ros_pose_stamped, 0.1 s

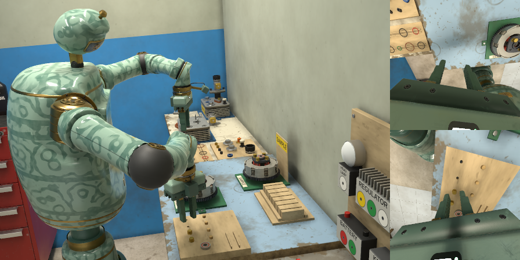R 331 -224 915, 1 0 -100, 90 43 1, 24. L 388 221 1045, 0 0 -100, -34 -94 0, 45. Base. Camera 242 -1300 1519, 11 94 -31, 99 -14 -7
right_pose: {position: {x: 0.3305, y: -0.2244, z: 0.9150}, orientation: {x: 0.532, y: 0.847, z: 0.001, w: 0.005}}
right_gripper: {position: 0.0236}
left_pose: {position: {x: 0.3877, y: 0.2209, z: 1.0448}, orientation: {x: -0.985, y: 0.174, z: 0.000, w: 0.001}}
left_gripper: {position: 0.0453}
base: {forward: 0.0000, left: 0.0000, turn_left: 0.000}

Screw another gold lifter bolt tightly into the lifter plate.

right_pose: {position: {x: 0.3295, y: -0.2319, z: 0.9076}, orientation: {x: 0.506, y: 0.863, z: 0.001, w: 0.005}}
left_pose: {position: {x: 0.3880, y: 0.2214, z: 1.0446}, orientation: {x: -0.985, y: 0.174, z: 0.001, w: 0.001}}
base: {forward: 0.0001, left: 0.0001, turn_left: 0.000}
